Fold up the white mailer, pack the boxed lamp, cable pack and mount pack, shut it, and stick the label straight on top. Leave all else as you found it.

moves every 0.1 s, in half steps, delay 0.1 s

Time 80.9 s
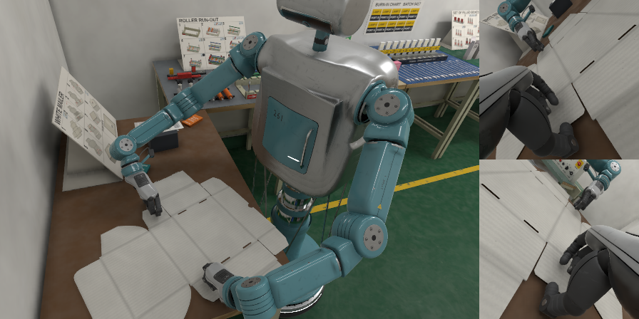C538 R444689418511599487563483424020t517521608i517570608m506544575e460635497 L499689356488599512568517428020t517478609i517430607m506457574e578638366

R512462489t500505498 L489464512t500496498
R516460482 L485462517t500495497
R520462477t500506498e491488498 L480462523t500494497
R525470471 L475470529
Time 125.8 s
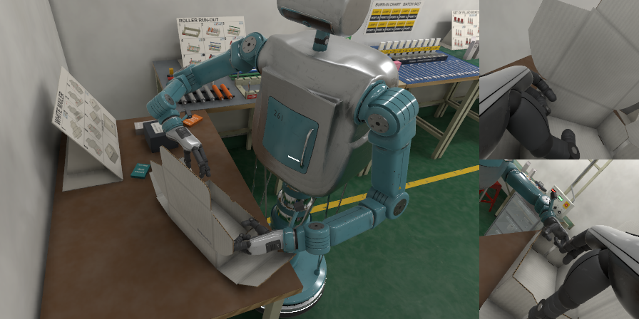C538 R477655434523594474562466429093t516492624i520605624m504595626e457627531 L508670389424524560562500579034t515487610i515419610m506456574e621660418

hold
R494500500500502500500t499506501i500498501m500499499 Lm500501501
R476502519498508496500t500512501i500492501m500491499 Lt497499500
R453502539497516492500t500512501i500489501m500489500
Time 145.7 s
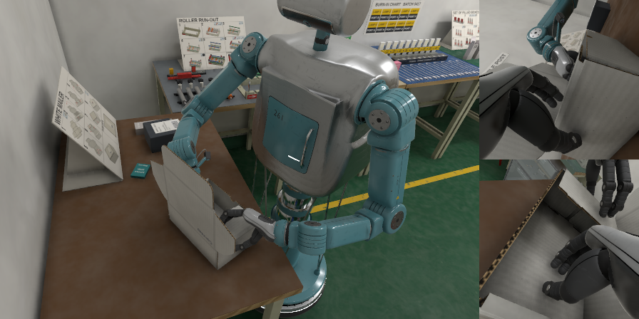C538 R484686413500600500556500417024t515528624i521567625m504567625e469644502 L506671384430571490560551438057t515489624i521416626m504418625e614660404

L492516506477502475500i501502499
L493516505474500475500
L493518505474500475500t500499500
L493518505474500475500
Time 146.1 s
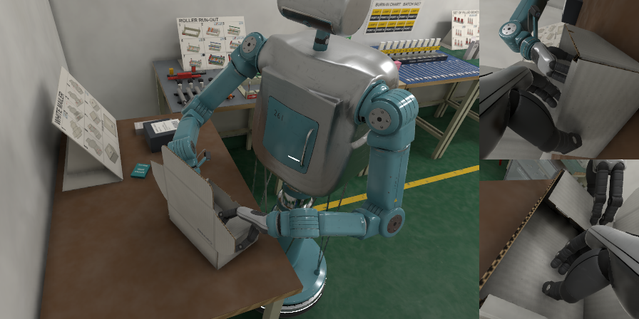C538 R484686413500600500556500417024t515528625i521567625m504567625e469644502 L505674385442578477566529431056t515489624i521418625m504418625e611660400

Rt498496500 L495518503477500477500i500501500m500502500e470504501
Ri500502500 L496510502488500487500t500492500i499505500
L498506499495500496500
L497504497497500503500t501492500i500505500m500502500
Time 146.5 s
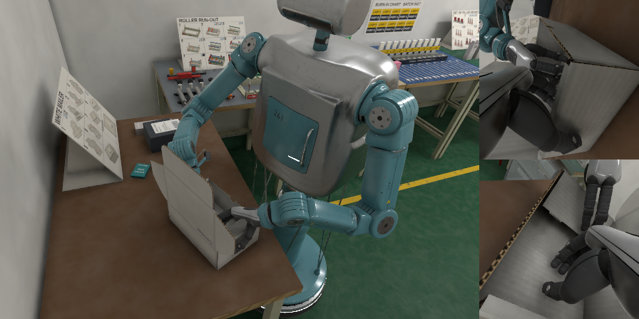C538 R484686413500600500556500417024t515527624i521567625m504567625e469644502 L504677385454582465569509428054t515489624i521419625m504419625e606661400

Rt499498500 L497506497495500506500t501491499i500505500m500502500
Rt500504500i500498500m500498500 L497508495495500506500t501490499i500506500m500503500
Rt501509498i500495499m500497499 L498510493493500508500t500489499i500506500m500503500
Rt501515496i500491497m500495498 L498512493493498508500t500488499i500507500m500503500
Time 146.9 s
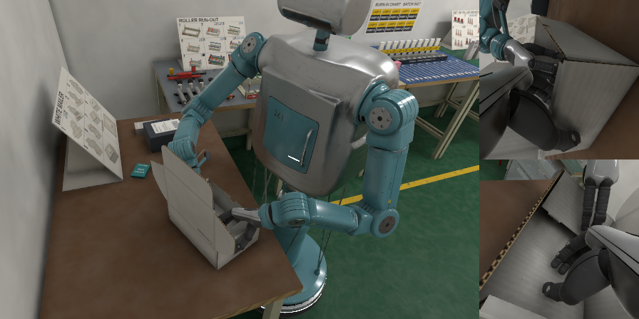C538 R484686413500600500556500417024t515527624i521566625m504566625e469645502 L504677385452579463569508428048t515485624i521423625m504421625e607661401

Rt501513497i500492498m500497499 L498510493493498508500t501487498i500508499m500504499
Rt501509498i500498500m500499500 L498510493493500508500t501486498i500508499m500504499
Rt499492503i500507503m500504502 L499510492496500507500t501485498i500508499m500504500
Rt499489503i500509502m500506502 L498508493499500504500t501485498i500507499m500504500
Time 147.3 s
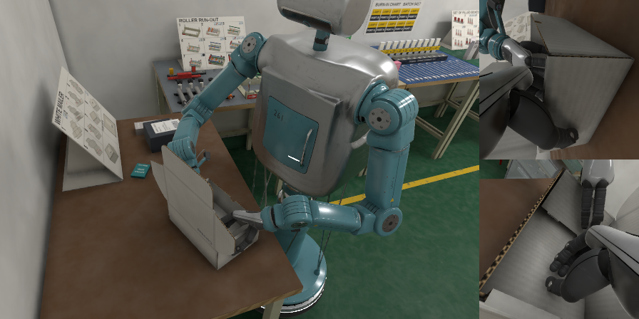C538 R484687413500600500556500417009t516536622i521558623m504562624e469644502 L504679383448574458569508428038t515480624i521429625m504426624e610661402

Rt499488503i500510502m500506502 L500504494t502485497i499508498m500504499
Rt499488502i500508501 L500502494500500503500t502484497i499509498m500505499
Rt499487502i500507501m500504501 L501502496503500505500t502485497i499509498
Rt499487502i500506501 L501502496508502507500t502485496i500509498m500504500
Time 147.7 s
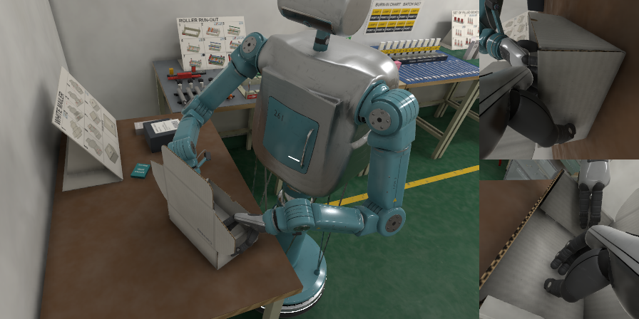C538 R485687413500600499556499417018t516532623i521565625m504566625e469645502 L505679382447573457569509428026t515473623i521434624m504431624e612660402

Rt499487502i500504502 L501500496509502508500t502484496i500509498m500504500
Rt499487502m500502501 L501500496511500509500t502484495i500510497m500504499
L502500494512500511500t502483495i500512496m500504499
Ri501503501m500499500 L502498494511500509500t502482495i499514496m500504499
